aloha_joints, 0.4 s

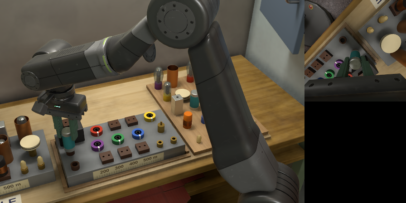R joints -41 35 78 0 67 -95, 490 293 924, 0 0 -100, 70 72 0, 29. Torso joints 375. Base. Camera -268 468 1575, 70 -40 -59, -49 -87 1
[-0.720, 0.609, 1.369, 0.004, 1.164, -1.653, 0.26, 0.375, 0.000, 0.000, 0.000]

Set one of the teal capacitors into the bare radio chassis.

[-0.719, 0.610, 1.375, 0.002, 1.154, -0.794, 0.22, 0.375, 0.000, 0.000, 0.000]
